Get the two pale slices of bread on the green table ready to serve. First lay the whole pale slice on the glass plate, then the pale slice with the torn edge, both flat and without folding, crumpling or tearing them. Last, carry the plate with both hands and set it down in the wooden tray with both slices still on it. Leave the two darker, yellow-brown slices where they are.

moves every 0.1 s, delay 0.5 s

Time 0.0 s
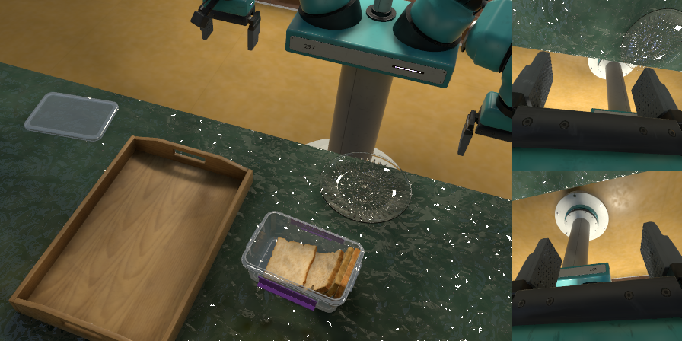C549 R494666486501600499407501536094 L609665403500600500407500537094

hold
R502505487498501499500
R506513468495502498500
R508519456493502498500
R508520453492502498460
R508519453492502497460
R508519451492503497460
R508519452492503497460
R508520452492502497466
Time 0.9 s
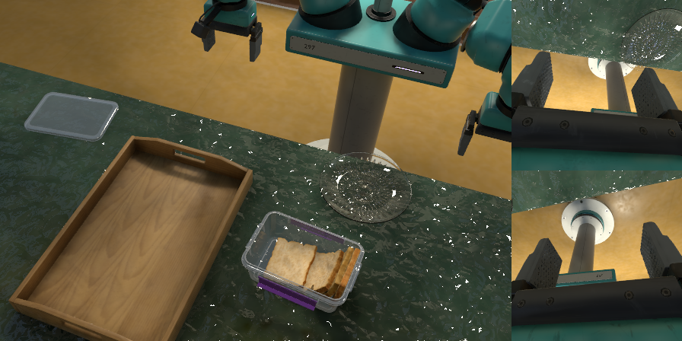C549 R496671474503600493408505538094 L609665403500600500407500537094

R508519452492502498500
R508518453492503498500
R508519452491503497500
R508519452491502497500
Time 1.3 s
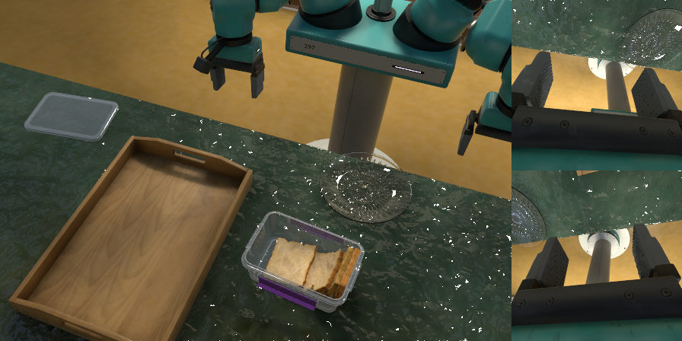C549 R499678456506598483410512541072 L609665403500600500407500537094

R508519451492502497500
R509518452492503497500
R508519455492502498500
R507521460493502498500
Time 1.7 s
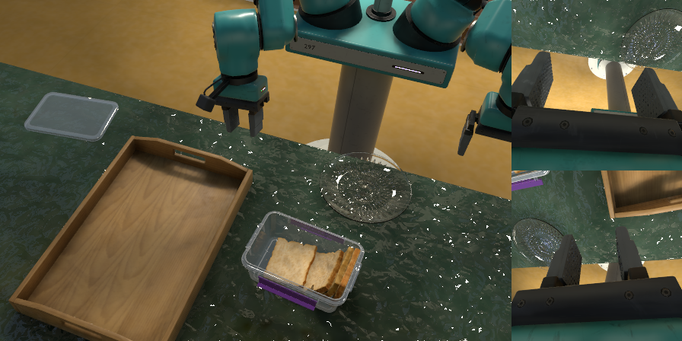C549 R503688432509595470412522543042 L609665403500600500407500537094

R505523470495501499500
R504525479
R503518489
R501508496499501500500
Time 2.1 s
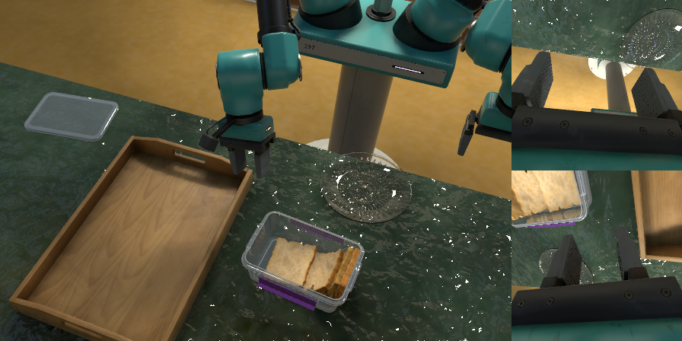C549 R506697412512591460415530543042 L609665403500600500407500537094

hold
R500500500
hold
R501504499
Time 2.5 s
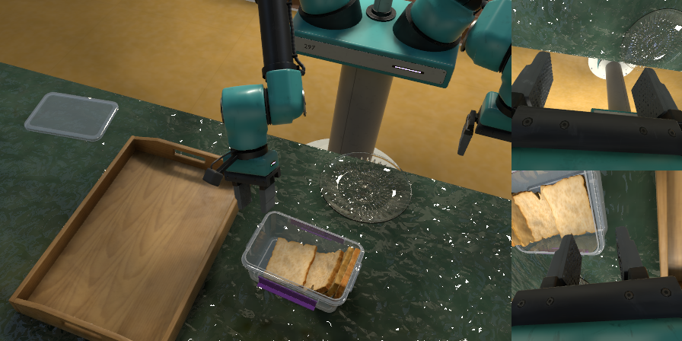C549 R508706402512589456415533542042 L609665403500600500407500537094

R501509497
R501513495
R501514495
R502515495
R501514494
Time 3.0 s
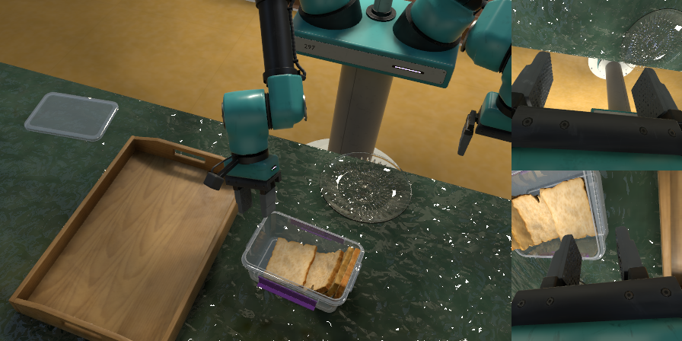C549 R508707402512589455416533543042 L609665403500600500407500537094

R501515495
R501514495
R501510496
hold
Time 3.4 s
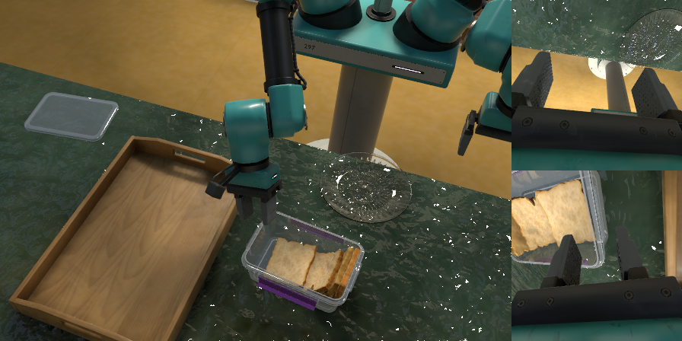C549 R509712400512589455416533543042 L609665403500600500407500537094

R500500500
R500500500500500500475
hold
hold
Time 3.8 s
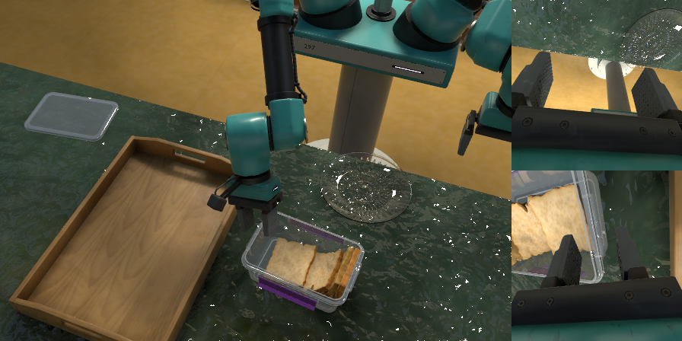C549 R510719398512589455416533543042 L609665403500600500407500537094

hold
hold
hold
R500500500500500500489
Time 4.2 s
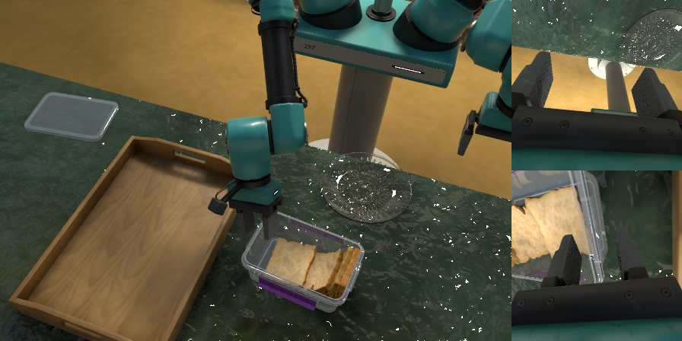C549 R510719397512589455416533543041 L609665403500600500407500537094

hold
hold
hold
hold
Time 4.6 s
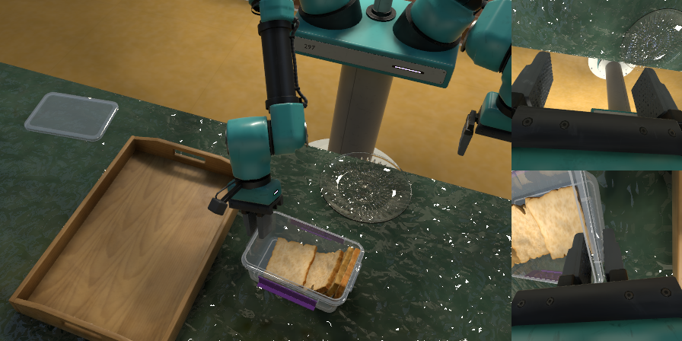C549 R510719397512589455416533543017 L609665403500600500407500537094

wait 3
R500500505
R501500509
R502500514
R502500516
R501500515
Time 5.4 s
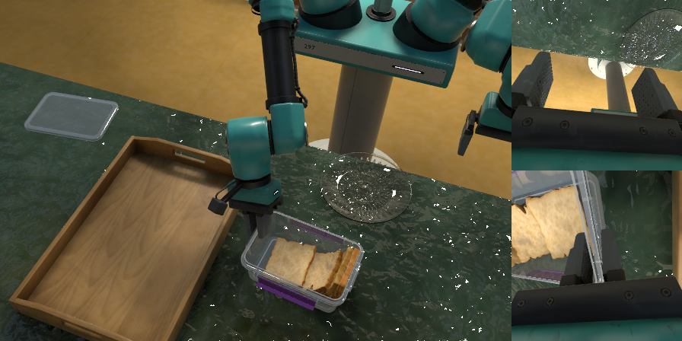C549 R510719397512589455416533543014 L609665403500600500407500537094

R501500511
hold
R501500502500500499511
hold
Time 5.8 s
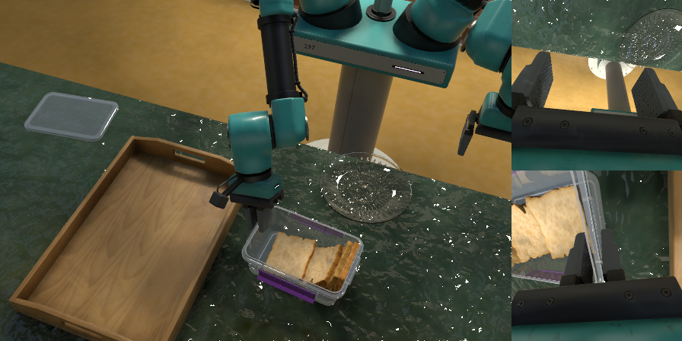C549 R510719403512589455416533543014 L609665403500600500407500537094

R500500500
hold
R500500500500499500517
hold
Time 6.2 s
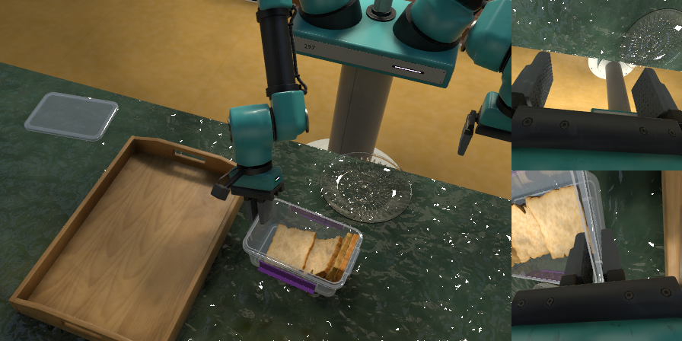C549 R510719406512589455416533543018 L609665403500600500407500537094

hold
hold
hold
hold
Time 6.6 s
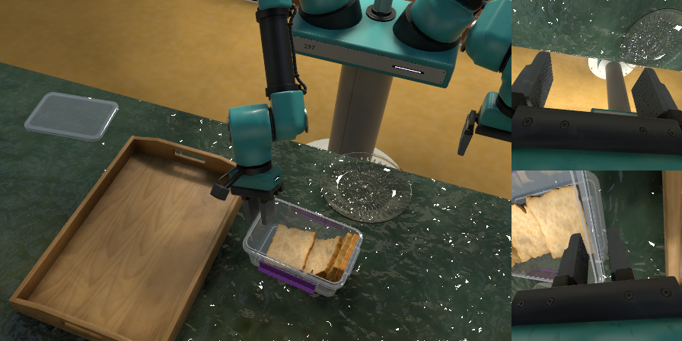C549 R510719406512589455416533543029 L609665403500600500407500537094

R499489504
R498478508
R498474510
R501476509502500501500
R509478507505500502500
R519482505508499502500
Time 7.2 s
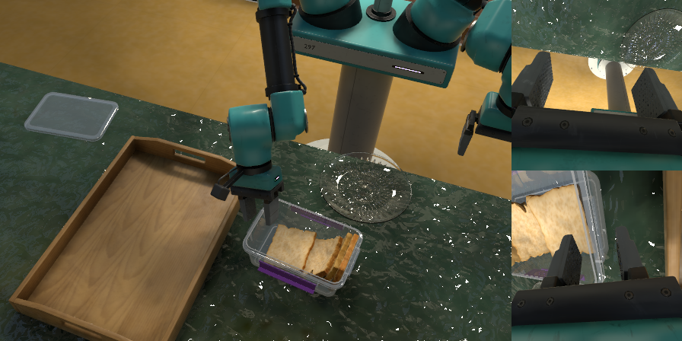C549 R510719406513589455416533542042 L609665403500600500407500537094

R531487501512498503500
R539490499515498505540
R544492498516498506540
R543492499516498505540
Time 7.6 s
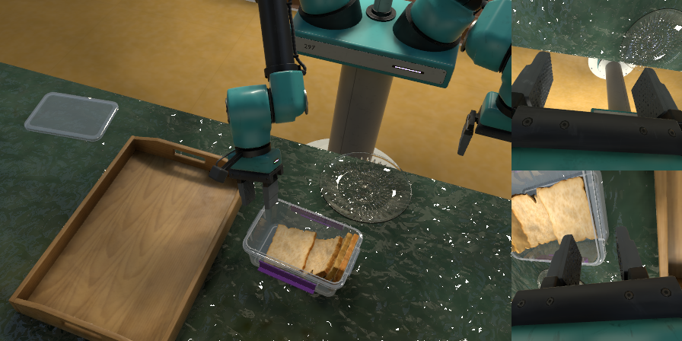C549 R510707410512590457415532543042 L609665403500600500407500537094

R543491498517498505539
R540491498516498505500
R525495499510499503500
hold
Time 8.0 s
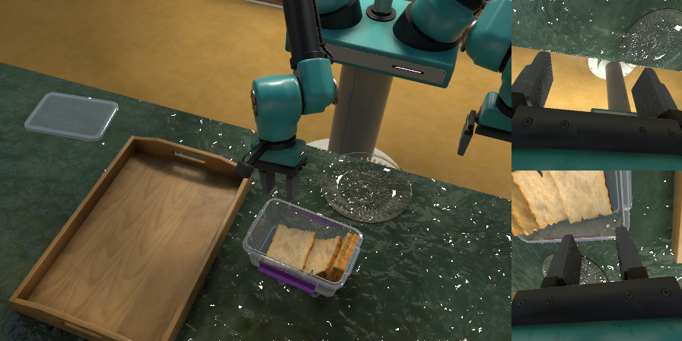C549 R525702411507597475413518545047 L609665403500600500407500537094

hold
hold
R488508490500499500500 L500500500
R477516479499497499500
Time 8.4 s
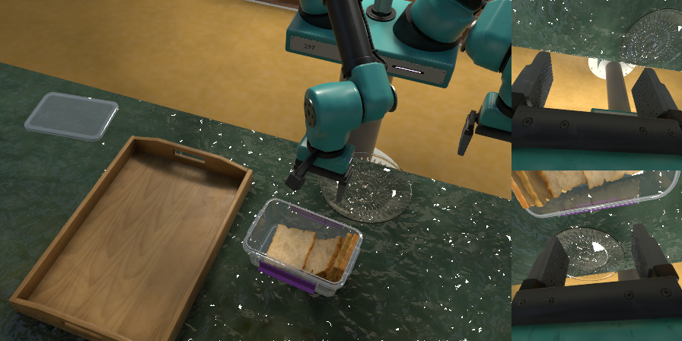C549 R543698410501600498411501545083 L610665403500600500407500537094

R472520475499496499500
R473518475499496499500
R474520477500497499500
R477521480500498500500
